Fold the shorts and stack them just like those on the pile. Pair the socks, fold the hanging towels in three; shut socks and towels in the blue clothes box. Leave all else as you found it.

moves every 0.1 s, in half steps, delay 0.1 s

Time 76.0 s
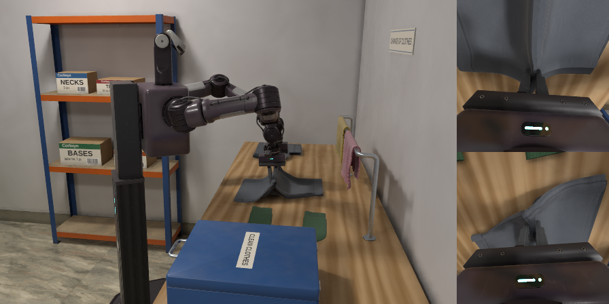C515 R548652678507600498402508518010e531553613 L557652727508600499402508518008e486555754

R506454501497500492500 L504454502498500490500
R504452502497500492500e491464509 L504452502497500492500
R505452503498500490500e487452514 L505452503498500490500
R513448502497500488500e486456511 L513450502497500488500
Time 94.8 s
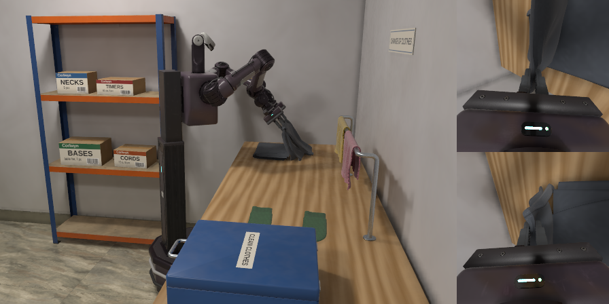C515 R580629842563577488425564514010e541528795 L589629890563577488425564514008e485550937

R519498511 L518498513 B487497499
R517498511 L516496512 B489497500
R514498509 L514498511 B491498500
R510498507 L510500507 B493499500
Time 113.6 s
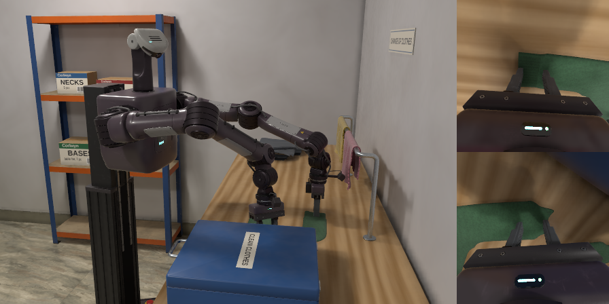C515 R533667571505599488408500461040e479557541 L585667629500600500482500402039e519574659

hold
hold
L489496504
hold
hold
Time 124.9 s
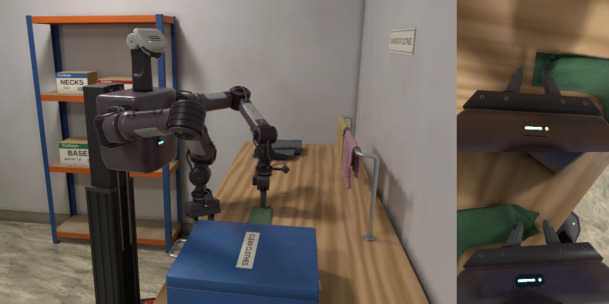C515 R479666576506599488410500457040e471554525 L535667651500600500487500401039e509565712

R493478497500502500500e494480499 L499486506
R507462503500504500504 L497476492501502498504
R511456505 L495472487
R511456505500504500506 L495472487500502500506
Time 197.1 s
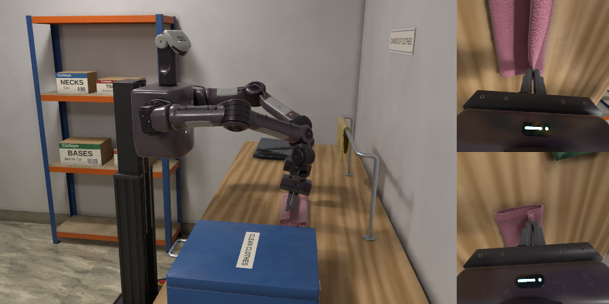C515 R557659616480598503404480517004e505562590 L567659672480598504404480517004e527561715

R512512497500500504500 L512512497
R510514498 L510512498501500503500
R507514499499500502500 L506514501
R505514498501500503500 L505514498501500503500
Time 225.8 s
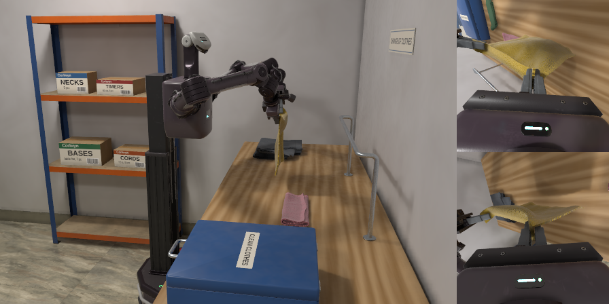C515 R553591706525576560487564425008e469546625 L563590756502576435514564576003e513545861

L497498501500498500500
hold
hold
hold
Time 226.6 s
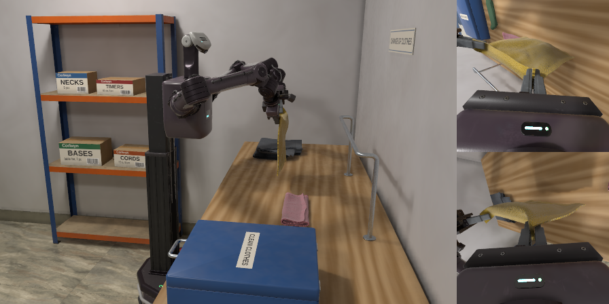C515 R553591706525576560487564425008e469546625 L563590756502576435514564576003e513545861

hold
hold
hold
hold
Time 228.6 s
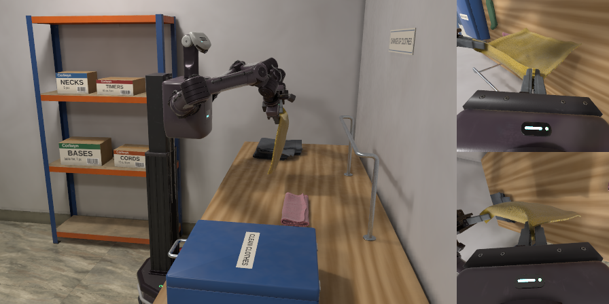C515 R553591706525576560487564425008e469546625 L563590756502576435514564576003e513545861

hold
hold
hold
hold
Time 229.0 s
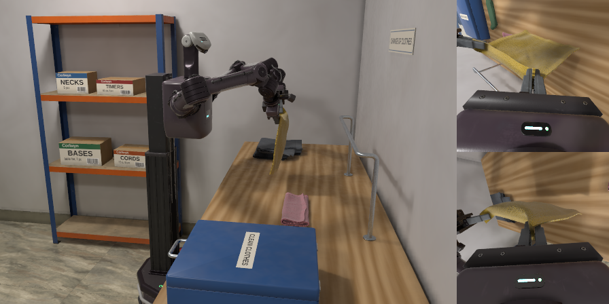C515 R553591706525576560487564425008e469546625 L563590756502576435514564576003e513545861

hold
hold
hold
hold
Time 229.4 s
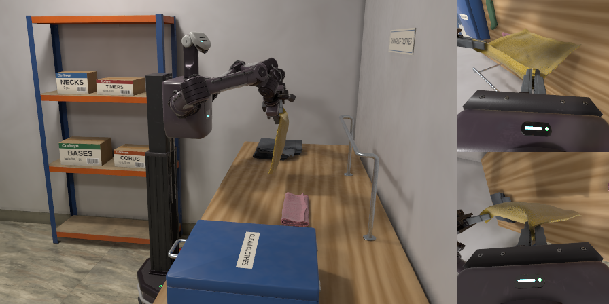C515 R553591706525576560487564425008e469546625 L563590756502576435514564576003e513545861

hold
hold
hold
hold
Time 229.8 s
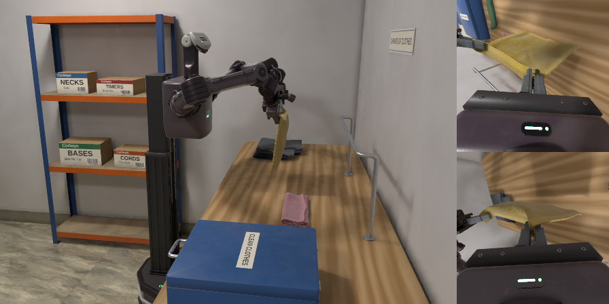C515 R553591706525576560487564425008e469546625 L563590756502576435514564576003e513545861

hold
hold
hold
hold
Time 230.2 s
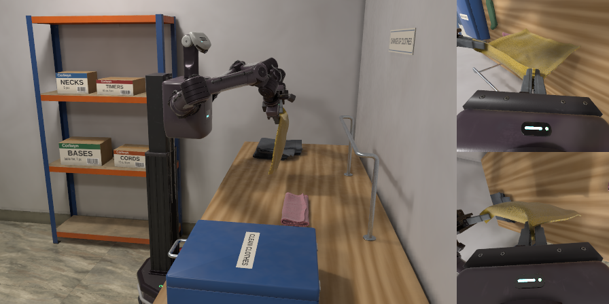C515 R553591706525576560487564425008e469546625 L563590756502576435514564576003e513545861

hold
hold
hold
hold
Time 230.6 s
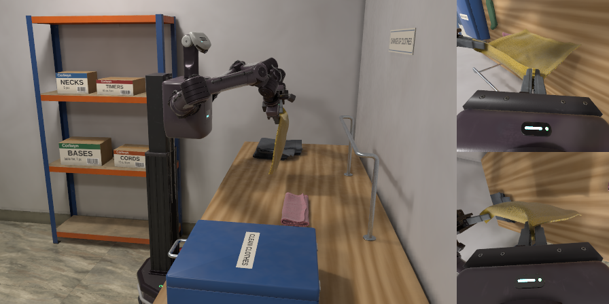C515 R553591706525576560487564425008e469546625 L563590756502576435514564576003e513545861

hold
hold
hold
hold
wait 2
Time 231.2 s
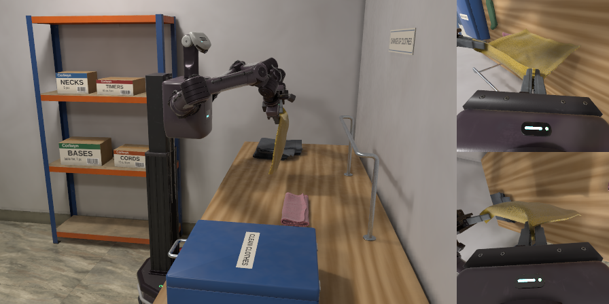C515 R553591706525576560487564425008e469546625 L563590756502576435514564576003e513545861

hold
hold
hold
R481504502 L480504504
R463510507 L463510508
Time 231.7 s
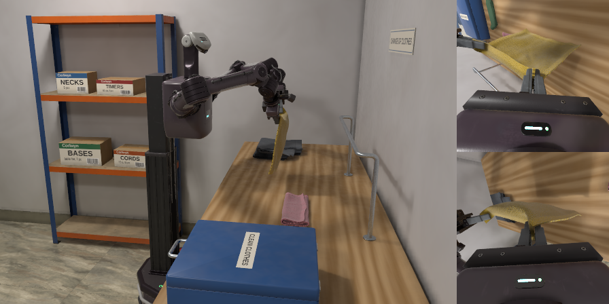C515 R553591706525576560487564425008e469546625 L562590756502576435514564576003e513545861

R454512507 L454512509
R454512507 L454514509
R458512509 L457514510
R459514507499500502500 L459514511
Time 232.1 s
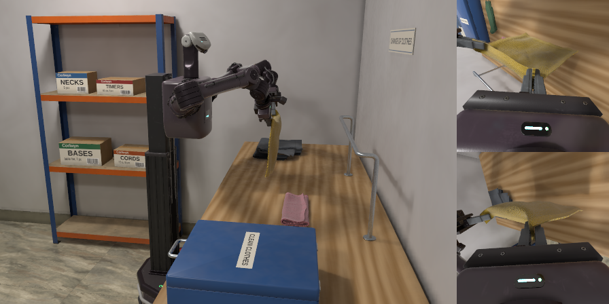C515 R544594708526576560487564425008e463550623 L553594758503576435514564576003e509549865

R459514507 L458514509
R459514507 L458514509
R466516506 L465516508
R473518505 L475518506
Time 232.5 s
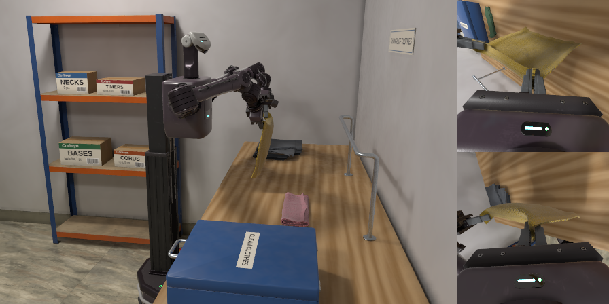C515 R535597709525576560486564425008e458554621 L544597760503576435514564576003e504553869

R479518503 L480520504
R481520502 L480520504
R480520504 L480520504
R482518505 L482518505
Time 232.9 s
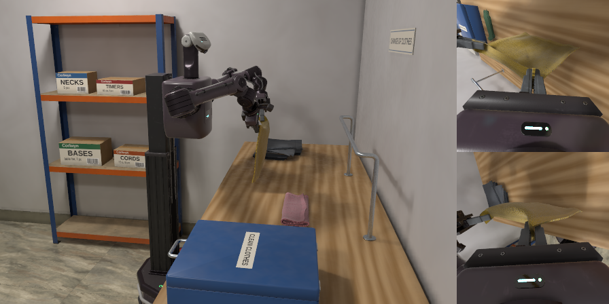C515 R531602710525576560486564425008e455557620 L540602760502576435514564576003e501556871

R500514500 L499514502
R518510495 L520510496
R530510492 L531510495500500500500e519486489
R532508493 L531508495e517484488
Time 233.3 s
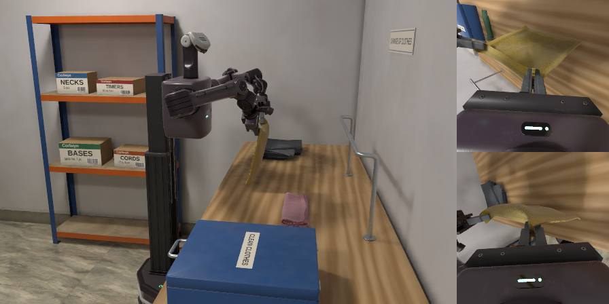C515 R533605710525576560486564425008e456558620 L542605760502576435514564576003e502557871

R529506494 L529506496
R525506494e520486505 L527506495
R525508494 L527508495
R529508494 L529508496
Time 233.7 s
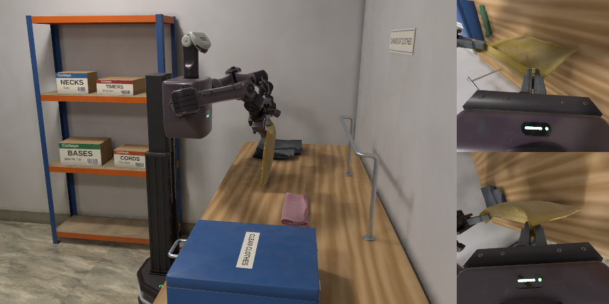C515 R540607708525576560486564425008e460555621 L549607759502576435514564576003e506554869

R532514493 L531514495
R532518493 L534518494
R533520492 L534520494
R532522493 L533520496
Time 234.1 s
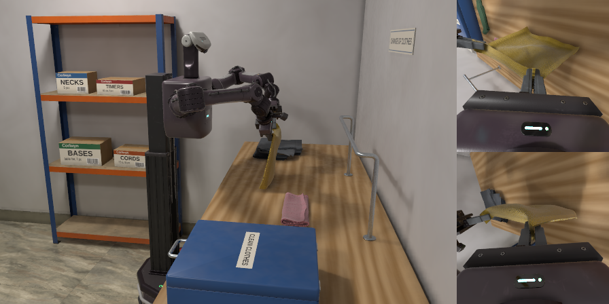C515 R547611707525576560486564425008e465554622 L556610757502576435514564576003e510553866

R532520493 L533520496
R534520494 L534522494
R535520492 L534522494
R533520492 L534522494
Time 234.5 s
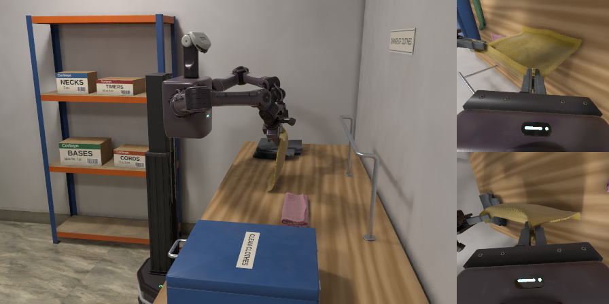C515 R555616705525576560486564425008e472554624 L564616756502576435514564576003e515553862

R530524492 L531522495
R529528494e530498512 L531526495
R529528494 L531528495
R532526493 L531528495
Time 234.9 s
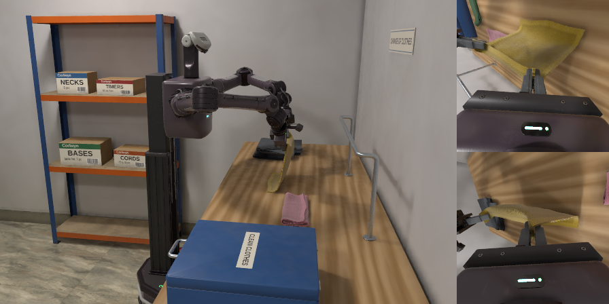C515 R563622704525576560486564425008e477554626 L572621755502576435514564576003e520554858

R532528493 L529526496e522502477
R530528492 L529528496e522502477
R529526494 L531528495e524506474
R529528494 L531528495e524510474
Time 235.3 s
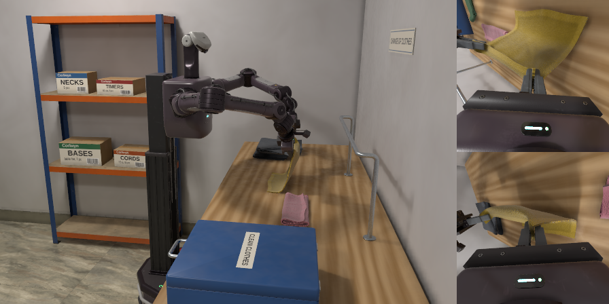C515 R570628702525576560486564425008e484555629 L579628753502576435514564575003e525555853

R528528493 L529526496e523508471
R525526494 L524526496
R524526496 L524526496
R522526495 L524526496
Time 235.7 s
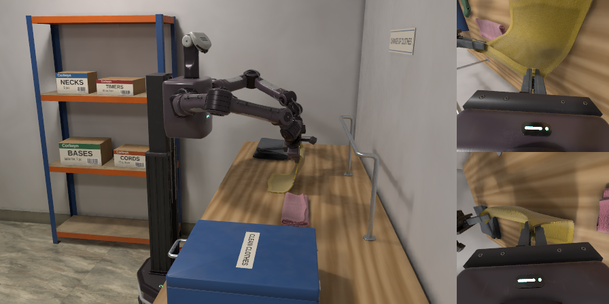C515 R577634701525576560486564425008e489557632 L586634752502576435514564576003e529556848

R522526495 L524526496
R525526494 L524526496
R525526494 L524526496
R522524495 L521524497
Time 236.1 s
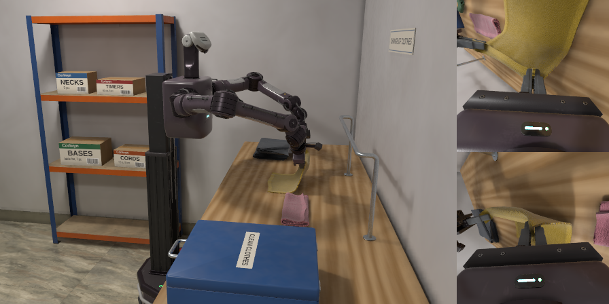C515 R583641700525576560486564425008e494560635 L592641751502576435514564575003e533559843

R512514497 L514514498
hold
hold
hold
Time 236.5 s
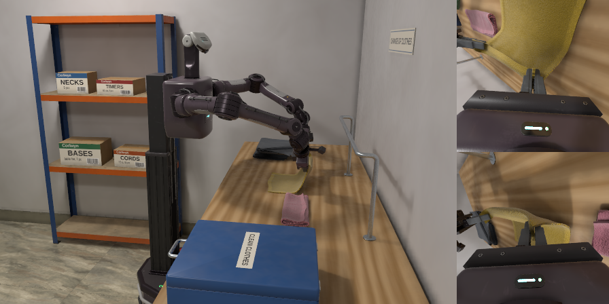C515 R585644700525576560486564425008e497562637 L595643750502576435514564576003e535561840

hold
hold
L499500502
R500498500
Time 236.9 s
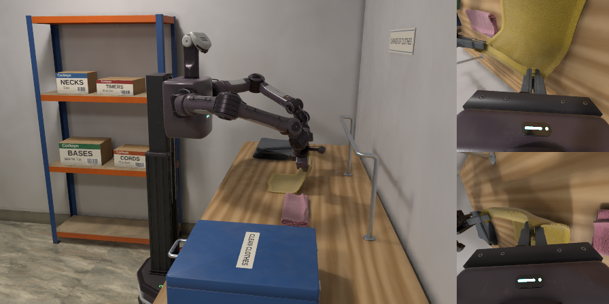C515 R585644700525576560486564425008e497562637 L595643750502576435514564576003e535561840

hold
hold
hold
R505504498 L507504499
R512510497 L516512494
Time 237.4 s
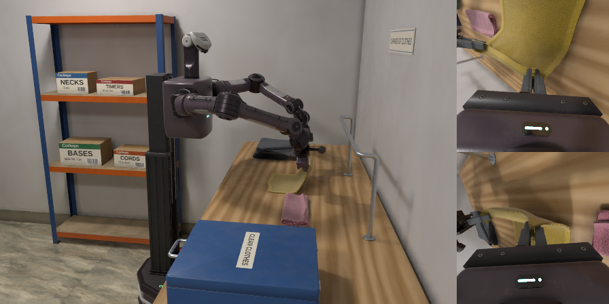C515 R586643700525576560486564425008e498562637 L595643750502576435514564576003e535561840

R518514495 L517514493
R518514495 L517514493
R517512497 L517512493498500499500
R514512498 L513512495
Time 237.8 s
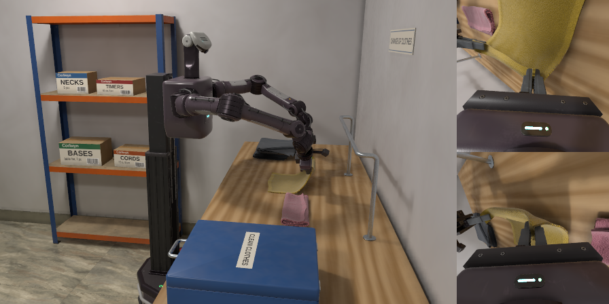C515 R590647699525576560486564425008e501564640 L599647749502576435514564576003e537563836

R505518498501500498500 L504518500
R493522501503500499500 L495524502
R487526500 L488526503497500501500
R487524500503500499500 L487522505
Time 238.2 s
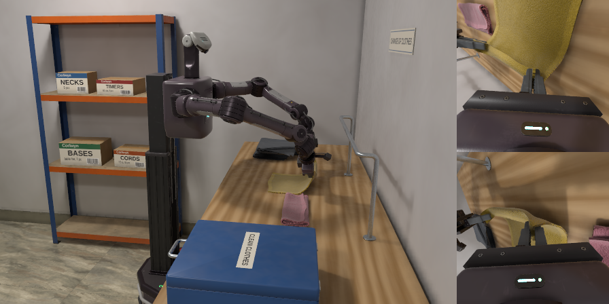C515 R591651698525575561486565425008e502567641 L600651748502576435514565575003e538566834

R483522503 L482522505497500501500
R478518505502498501500 L478518505498502504500
R476516504503496504500 L478516505
R476516504503496504500 L478516505500502504500
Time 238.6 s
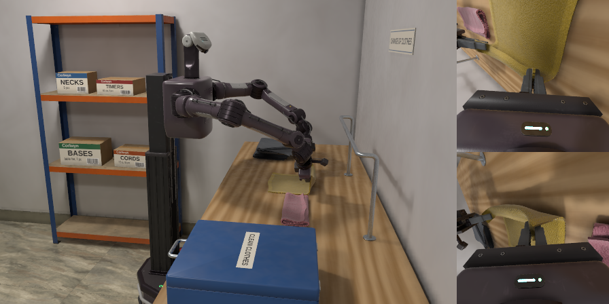C515 R588656699525575562486566426008e501569640 L597656749500574433514566574003e537569836

R478516505503498504500 L476518504500504504500
R478516505503498504500 L476516504498504504500
R476512504503496504500 L478512505498504504500
R476508504503496504500e504502502 L478508505497504505500
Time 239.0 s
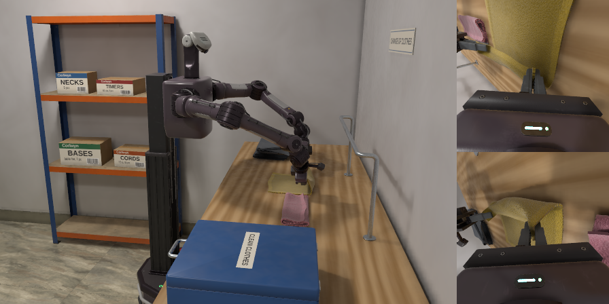C515 R583660700521574564486567427008e500571639 L592660750497574433514567573003e537571837

R478506505503496504500e502498505 L478508505
R478508505503496504500 L478508505498502504500
R478508505503496504500 L478506505499504506500
R477508502503496504500 L476506504499504506500
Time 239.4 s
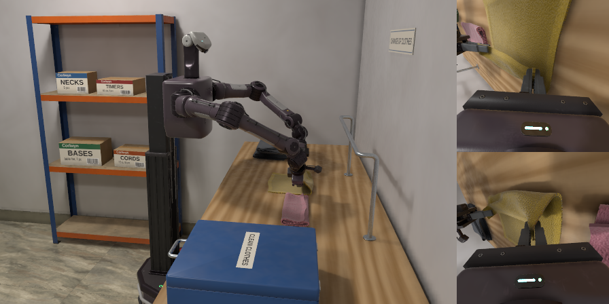C515 R579662701517573566486568428008e500571639 L588662751493573432513568572003e536572838

R477508502504496502500 L478506505498504504500
R478506505504496502500 L478506505498504504500
R485502504 L486504502
hold
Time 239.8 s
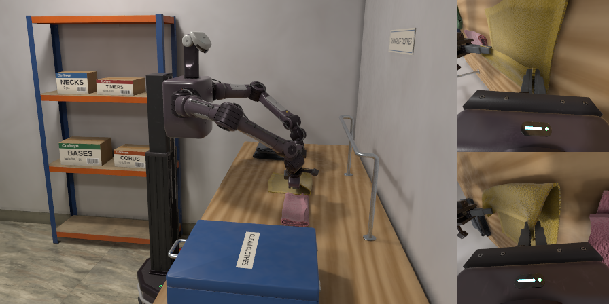C515 R574664701513572568487570430008e498572638 L583664752488572432513569571003e536573839

hold
hold
R497498501 L496498503
R495498502500498500500 L495496502
L493496501
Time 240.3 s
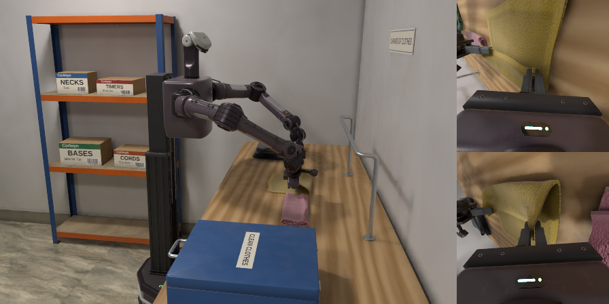C515 R573664702513572569487570430008e498572638 L583664752487572432513570571003e536573839

R496496500497500501510 L493496501500500500510
R496496500498500499503 L495496502500500500507
R496496498500500500514 L496496503500500500516
L498498504
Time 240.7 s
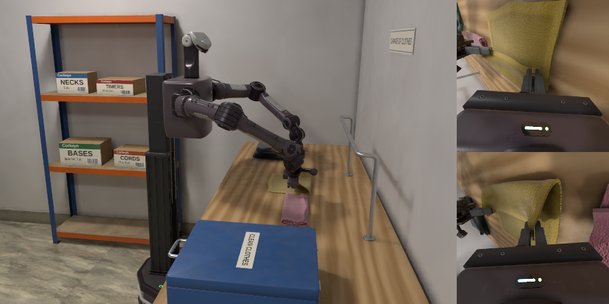C515 R573664702512572568487569429008e498572638 L582664752487572432513569571003e535572840

R497498496500500500516 L498498504500500500515
R497498496 L499496506
R496496494 L499496506500500500511
R496496494 L499496506
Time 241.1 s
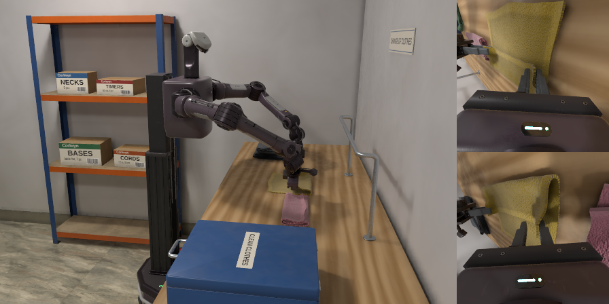C515 R573664701512572568487569429024e498572637 L582664753487572432513569571018e535572840

R496496494500500500503 L498496508
R497496492 L498496508
R495496491 L500496509
R494494484 L502494514
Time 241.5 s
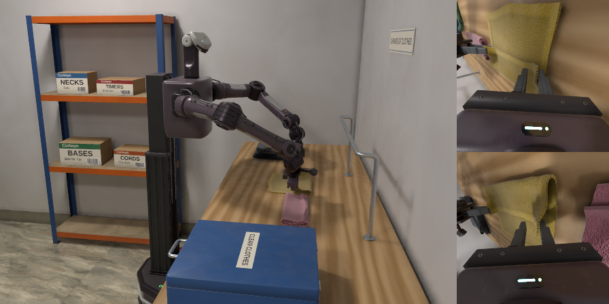C515 R572663699512572568487569429027e497571637 L582663754487572432513569571021e535572841

R493490479498500499500 L501490521501500498503
R493488474 L502490523503500499500
R493488474497500501500 L502490523
R493490474 L502490523503500499500
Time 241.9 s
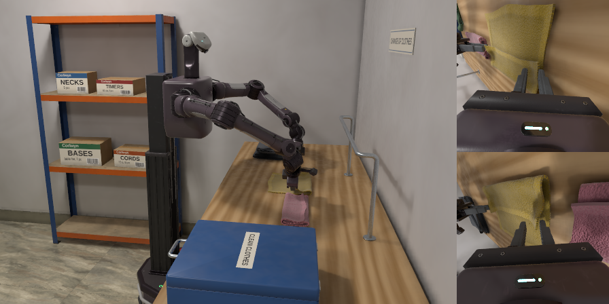C515 R571662695513573567487569428027e495570635 L583662758488573432513569571021e534570843

R495492473497500501503 L502490523
R495490473 L501490521503500499500
R493488477497502501500 L499490520504498502500
R487488489492510507500 L493488514509490504500e498484504
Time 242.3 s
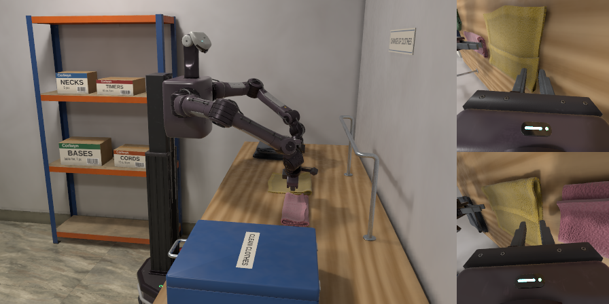C515 R571660689512574566487567427027e493568634 L584660763488574434513567573024e532568845

R483486503489520513504 L484486506514480509504e496478505
R480484508488524516500 L482484500517476511500e497484505
R482484509488526516500 L479484501519474511505e497486501
R483486507489526517500 L481486502516474512500
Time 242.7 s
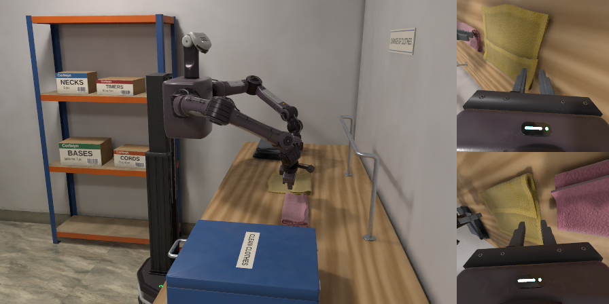C515 R568657688513579559472560425031e490565632 L582657765492579439500561579024e531565847

R483488507489526519500 L481486502516474512500
R482484509487524518500 L480486499516476512500
R480484510488524516504 L479484501517476511504
R480484508488526516500e509480509 L479484501519474511500
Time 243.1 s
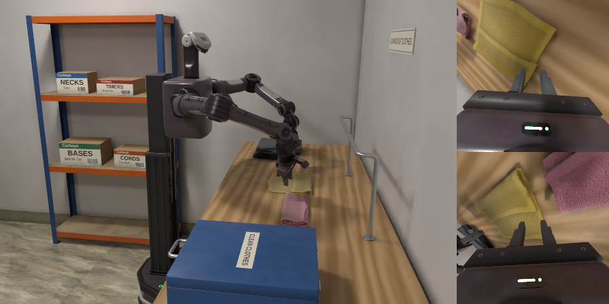C515 R564654690513586549450548428031e489562631 L578654765495586449478549584029e530562848

R480484508488526516500 L479484501518474513500
R482484509488524516500 L479484501516476512500
R480486508489524517500 L479486503517476511503
R480484510489526519500 L479484501517474511500
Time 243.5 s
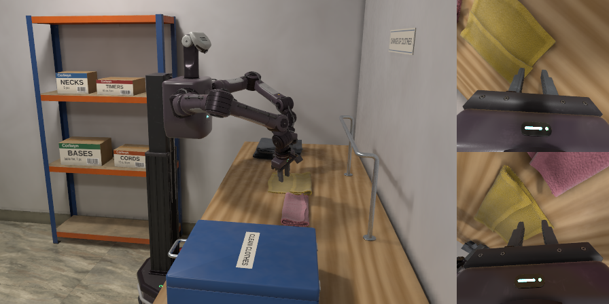C515 R560651691511592538431535436035e490558632 L574651765496591460458535584033e530559847

R480486510488526516500 L478486500516474512500
R482494509488528512500 L479494497515472510500
R485504513488532510500 L480504490515468505500
R485508513489534508500 L479508488514468503500
